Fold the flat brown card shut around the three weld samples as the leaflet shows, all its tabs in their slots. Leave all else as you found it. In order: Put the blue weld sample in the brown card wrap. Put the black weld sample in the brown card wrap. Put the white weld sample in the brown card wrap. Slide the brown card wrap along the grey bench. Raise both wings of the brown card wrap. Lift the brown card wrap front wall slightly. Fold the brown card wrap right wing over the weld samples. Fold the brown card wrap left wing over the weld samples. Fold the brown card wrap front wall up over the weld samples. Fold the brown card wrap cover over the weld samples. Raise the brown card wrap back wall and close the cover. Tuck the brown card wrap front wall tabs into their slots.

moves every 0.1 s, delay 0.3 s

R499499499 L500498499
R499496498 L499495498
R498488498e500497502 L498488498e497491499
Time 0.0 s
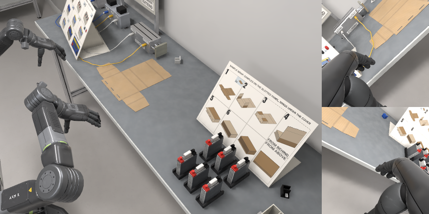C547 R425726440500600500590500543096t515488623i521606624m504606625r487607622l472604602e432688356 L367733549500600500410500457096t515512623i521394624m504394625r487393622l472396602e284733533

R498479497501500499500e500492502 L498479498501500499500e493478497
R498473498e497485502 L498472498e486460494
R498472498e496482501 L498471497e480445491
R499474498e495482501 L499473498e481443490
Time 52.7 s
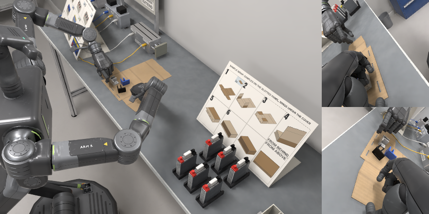C547 R474759502494599509442489581025t516519613i516574612m506544570r490540563l479539557e471715407 L428759544506599491442510581035t515488611i515419612m506457574r490459566l479460559e344682570

Rr500500501l500500501
R500499499t500499500
hold
hold
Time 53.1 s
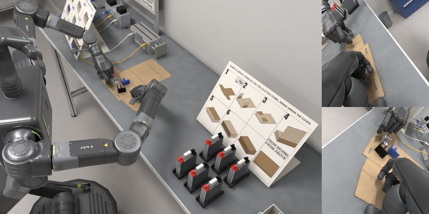C547 R473761502494599509442489581035t515513611i515581612m506544574r490540565l479539559e471716406 L428761544506599491442510581035t515487611i515419612m506457574r490459566l479460559e344683571

R499499499
R498500500 L500499498
R497500501499501499500 L501500497
R497500502 L501500496
R498500502500500500500 L501500497
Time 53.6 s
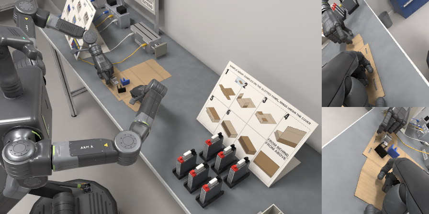C547 R473761502494599509442489581035t515512611i515581612m506544574r490540566l478539559e471716407 L428761544506599491442510581035t515487611i515419612m506457574r490459566l479460559e344683571

R498501501 L501500497
R498501501 L502500497
R498500502 L502500496
R498500502 L502500495
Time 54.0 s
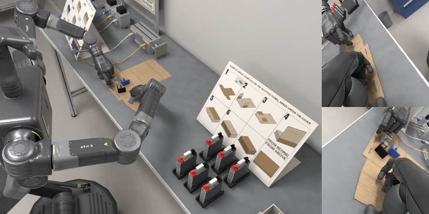C547 R472762503494599508442490581035t515512611i515581612m506544574r490540566l478539559e470716408 L428762543506599491442510581035t515487611i515419612m506457574r490459566l479460559e345684571

R497500502 L502500495
hold
hold
hold
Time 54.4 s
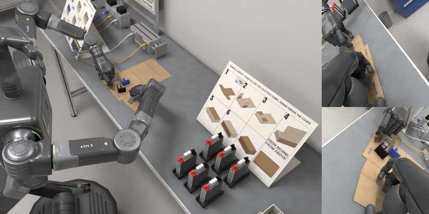C547 R472762505494599508442490581035t515512611i515581612m506544574r490540566l478539559e470716409 L429762542506599491442510581035t515488611i515419612m506457574r490459566l479460559e345685572

R501498497 L498498501
R503497494 L496497504
R504497493 L496498505
R504500493 L496500504
hold
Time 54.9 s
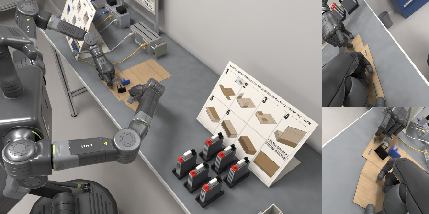C547 R472762504494599508442490581035t515512611i515581612m506544574r490540566l478539559e470716408 L429762542506599491442510581035t515488611i515419612m506457574r490459566l479460559e345684571

L499500500
hold
hold
hold
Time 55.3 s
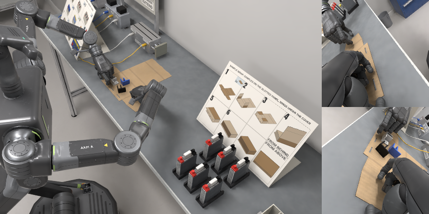C547 R473762503494599508442490581035t515512611i515581612m506544574r490540566l478539559e470717407 L428762544506599491442510581035t515488611i515419612m506457574r490459566l479460559e344684571

hold
R499499499 L500499498501500499500
R499500500 L500500498
R498500500 L500500497
R498501501 L501500497
R498501501 L501500497
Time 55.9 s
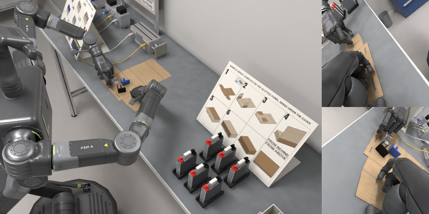C547 R473763503494599508442490581035t515512611i515581612m506544574r490540566l478539559e470717407 L428763544507599492442510581035t515488611i515419612m506457574r490459566l479460559e344684571

R498501501 L502500497
R497500502 L502500496
R497500502 L503499495
R497500502 L502499495
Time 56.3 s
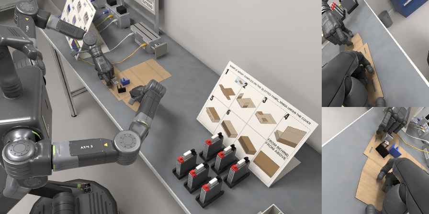C547 R472763503494599508442490581035t515512611i515581612m506544574r490540566l478539559e470717408 L428763543507599492442510581035t515488611i515419612m506457574r490459566l479460559e345684571

R498500502t500501501 L502500496
hold
R498501501 L501500497
Lt499497499
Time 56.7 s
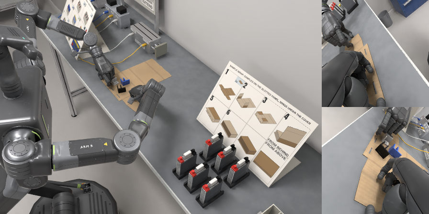C547 R472763504494600508442490581037t515511611i515581612m506544574r490540566l478539559e470717409 L429763542507600493442510581037t515489611i515419612m506457574r490459566l479460559e345685571

Rt500503500
R498501500t499503500
R500501498t499504499 L503500495
R502500494 L505499491t500496499
R505500489 L508499486499500500500t499496499
R507500484 L511499481t499495499
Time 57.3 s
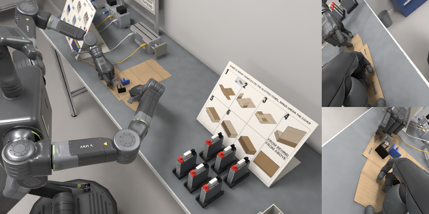C547 R472763504495600508442491581036t515511611i515581612m506544574r490540566l478539559e470717409 L429763542506600493442509581037t515489611i515419612m506457574r490459566l479460559e345685572

R510499480 L513499476
R512499476t502503500 L515499473t498495498
R513499474 L516499471t498495498
R514500473e503500479 L517499470t498495498
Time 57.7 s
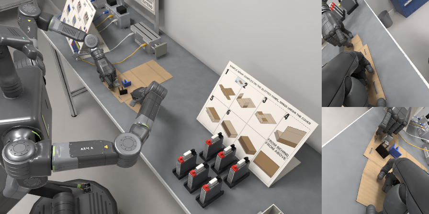C547 R475763498495600508442490581035t514512611i515581612m506544574r490540566l478539559e471718403 L433763536506600493442510581036t516489611i515419612m506457574r490459566l479460559e348689573

R514500472e503499479 L518499469
R514500471e502499479 L518499469
R513500473t502504499 L518499470
R513500475 L516498472t498495499
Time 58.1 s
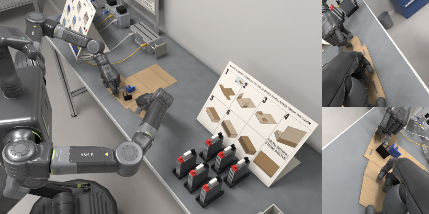C547 R482763488495600508442490581036t514512611i515581612m506544574r490540566l478539559e473718394 L439763525506600492442510581035t516488611i515419612m506457574r490459566l479460559e353704575

R511500478 L514498475
R508500482 L512498479
R505499486t501504499 L509498484t498495499
R503499491 L506498489
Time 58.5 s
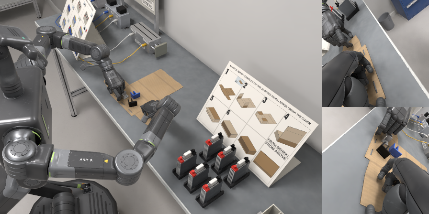C547 R488763477494600508442490581035t515512611i515581612m506544574r490540566l478539559e473718387 L445763515506600492442510581035t515488611i515419612m506457574r490459566l479460559e362720574

R502499493 L501498496
R503499493 L497495502t498495499
R505498495t501504500 L494484507
R508498497t500501500 L492475512
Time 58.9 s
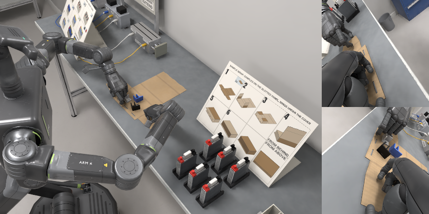C547 R491763473494599508442490581035t515513611i515581612m506544574r490540566l478539559e473718384 L448763511506600492442510581035t515487611i515419612m506457574r490459566l479460559e366724573

Rt500498501 L493476528t501503501
R502499499t499497501 L493484543t502504501
L494491552
L494496551
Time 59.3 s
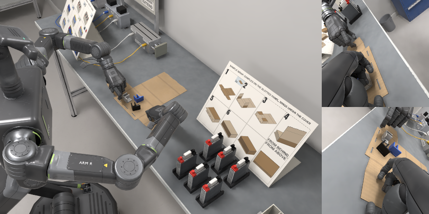C547 R493763472494599508442490581032t516515610i515581612m506544574r490540566l478539559e473718385 L445755517507599492442510581031t513484610i515419612m506457574r490459566l479460559e361716574

Rt500499500 L496506543
L497515532
L498522518
L499521508
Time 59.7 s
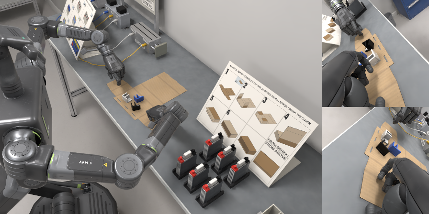C547 R493763472494599508442490581034t515513611i515581612m506544574r490540566l478539559e473718385 L443753536507599492442511581034t515487611i515419612m506457574r490459566l479460559e354704575

L499515501
hold
Rt499499500
hold
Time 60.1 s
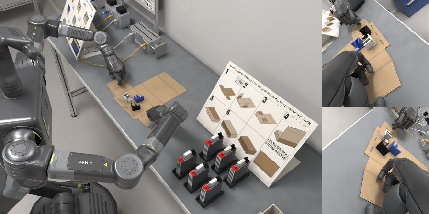C547 R493763472494599508442490581034t516513611i515581612m506544574r490540566l478539559e473718385 L443763543506599492442510581034t515487611i515419612m506457574r490459566l479460559e353703575

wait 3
L500498499
hold
hold
Rt501500500
hold
hold
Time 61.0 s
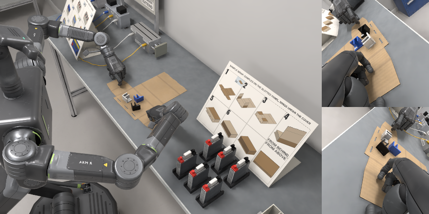C547 R493763472494599508442490581035t515513611i515581612m506544574r490540566l478539559e473718385 L443762543506599492442510581034t515487611i515419612m506457574r490459566l479460559e353703575

R500499500501498500500 L499499499500498500500
R501498504501496499500t500499500 L498499498500496500500
R502498506500495499500 L498499497499495500500
R504498507500497500500 L498500495
R503500505 L499500495500499500500
R501501503 L500500496
R498501502t500501500 L501500496
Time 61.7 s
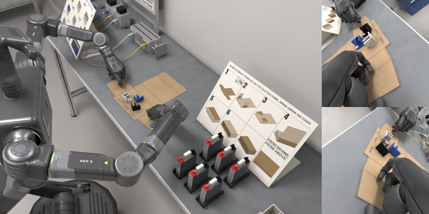C547 R494763474494599508438490578036t516512611i515581612m506544574r490540566l478539559e473718390 L442763542507599491438511578034t515487611i515419612m506457574r490459566l479460559e352700575

R497501502 L501500496
R496501503t499501500 L502499495
R497500502 L502499496
R497500502 L502500497
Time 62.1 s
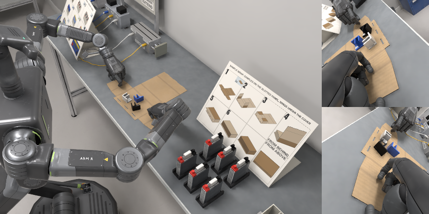C547 R495763476494599509438489578035t516512611i515581612m506544574r490540566l478539559e473718391 L443763541507599492438511578035t515488611i515419612m506457574r490459566l479460559e352701575

L501500497
hold
Rt499502500 Lt500497500
hold
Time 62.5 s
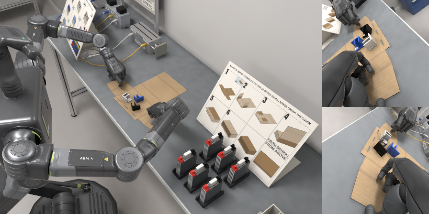C547 R494763476494599508438490578036t515511611i515581612m506544574r490540566l478539559e473718392 L443763540506599492438510578037t515489611i515419612m506457574r490459566l479460559e353703575

Rt499503500 Lt500496500
R498499501 L501499498
R498497501 L501497497
R497494501t499504499 L501493497t500496499
R497490501 L501490497t500495499
R496488502t499505498 L502488496
R495487503 L502487494t499495498
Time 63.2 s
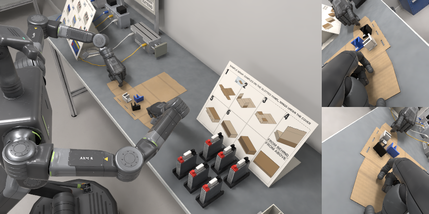C547 R494762476494600508438490578037t515510612i515581612m506544574r490540566l478539559e473717392 L443762540506599492438510578037t515489612i515419612m506457574r490459566l479460559e353702575

R494487505 L503486493t499494498
R493486507t499506498 L504486492
R492486508 L506487491t499493498
R490488509t499506498 L507488489
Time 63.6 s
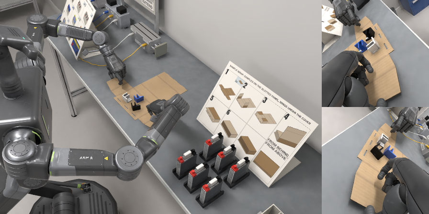C547 R494758477494600508438490578037t515511612i515581612m506544574r490540566l478539559e473715392 L444757540506599492438510577037t515490612i515419612m506457574r490459566l479460559e353702575

R490490510t499506498 L508490488t499493498
R489493511 L509492487
R489493512t500504499 L510493486
R489495513t501503500 L511495486
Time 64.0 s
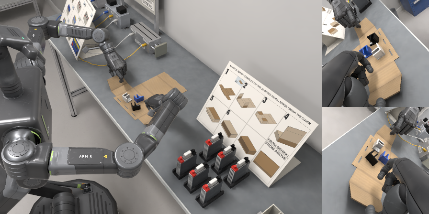C547 R491752480494600508438490578034t514513610i515581612m506544574r490540566l478539559e473713393 L446752537506600492438510578034t515487610i515419612m506457574r490459566l479460559e355707575

R488497514t501502501 L511497485
R489499513t501501502e500497508 L511498485t500499502
R489500512t501499502 L511499485
R490500510 L509500487t501502502
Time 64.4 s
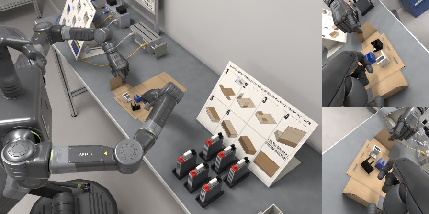C547 R487750485494599508438490578031t515516609i515581612m506544574r490540566l478539559e473712396 L450750532506599492438510578031t514484609i515419612m506457574r490459566l479460559e361715575

R490502509t500498501 L507502488
R491505509t500498501 L507505488t501502501
R492508508 L507507489
R494508506t500499501 L505507492t500502500
